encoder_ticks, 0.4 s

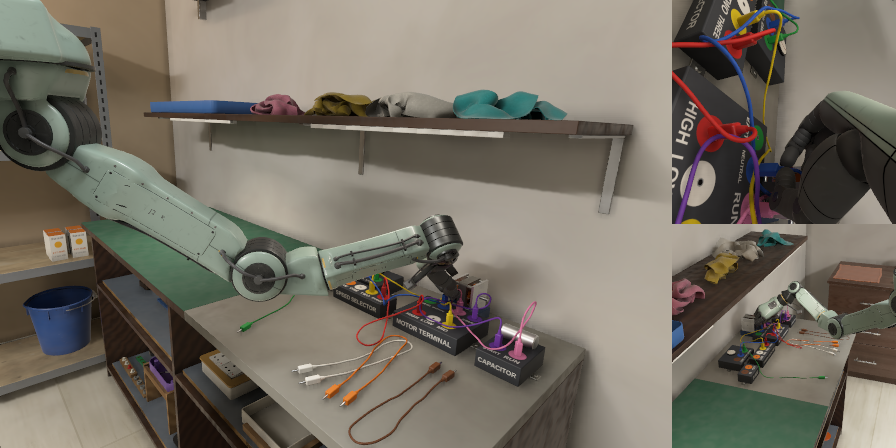R joints 36 49 58 47 -80 -107, 791 -320 75, 56 -20 -80, 45 89 9, 0, tips 22 46 128, 25 66 129, 8 53 82, -13 49 73. Torso joints 501. Base. Camera -25 -810 468, 65 72 -25, 75 -66 3
2456,2605,2705,2585,1141,828,0,22,46,128,25,66,129,8,53,82,-13,49,73,501,0,0,2048

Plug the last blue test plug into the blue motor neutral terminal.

2455,2600,2667,2589,1165,802,1,22,47,128,25,65,130,8,53,84,-13,49,75,500,0,0,2048
